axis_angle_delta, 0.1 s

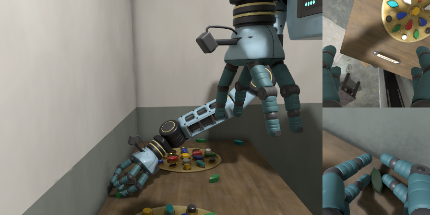R 573 -271 32, 81 11 -57, 14 -99 -1, 11, tips 19 -13 130, 19 14 130, -19 17 130, -19 -17 131. L 431 137 289, 0 0 -100, 0 -100 0, 112, tips 19 66 131, 19 -66 131, -19 -66 131, -19 66 131. Base. Camera 702 488 374, -33 -93 -15, -94 33 -4

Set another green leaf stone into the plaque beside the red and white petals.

right position: 0.0 -0.1 0.9; gripper: 1.4; thumb: 0.0 -0.2 0.1; index: 0.0 0.2 0.1; middle: 0.0 -0.2 0.0; ring: 0.0 0.1 0.1
left position: 0.0 0.0 0.0; rotation: 0.69 -0.72 -0.02 0.1
base: 0.0 0.0 0.0
